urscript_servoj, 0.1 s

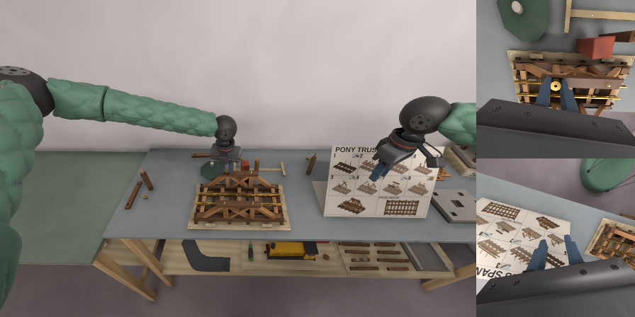R joints 119 81 -123 131 90 -84 20, 545 -428 1162, 0 0 -100, -48 87 0, 34. L joints 95 34 -113 112 86 -70 -111, 679 60 1029, 0 0 -100, -17 -99 0, 19. Torso joints 836. Base. Head 1 43. Camera 146 -2 1600, 73 2 -69, 3 -100 0
servoj([2.0840, 1.4181, -2.1433, 2.2904, 1.5758, -1.4736, 0.3452]) # right
rq_move(176) # right
servoj([1.6629, 0.5880, -1.9677, 1.9600, 1.5040, -1.2180, -1.9455]) # left
rq_move(211) # left
set_torso([0.836])
set_base([0.000, 0.000, 0.0000])
set_head([0.0251, 0.7498])

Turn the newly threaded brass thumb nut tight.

servoj([2.0911, 1.4190, -2.1379, 2.2909, 1.5844, -1.4826, 0.3444]) # right
servoj([1.6806, 0.5876, -1.9794, 1.9621, 1.5211, -1.2048, -2.4473]) # left
rq_move(255) # left
set_torso([0.831])
set_base([0.000, 0.000, -0.0002])
set_head([0.0226, 0.7494])
